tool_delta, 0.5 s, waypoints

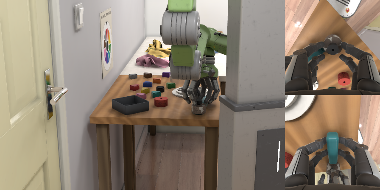R 251 570 1888, -7 98 -19, 94 0 -34, 20, tips 18 -17 146, 18 19 146, -18 19 145, -18 -18 145. L 207 539 1786, 0 100 -1, -83 0 -55, 39, tips 19 28 147, 18 -27 147, -18 -28 147, -18 27 147. Base. Camera 591, 0 28 96, 100 2 0

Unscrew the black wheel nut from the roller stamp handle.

R501500500500500500485t500534480i500454471m500454468r500545468 L502487500499500628499t500500500i500499500m500500500r500500500 B500500500
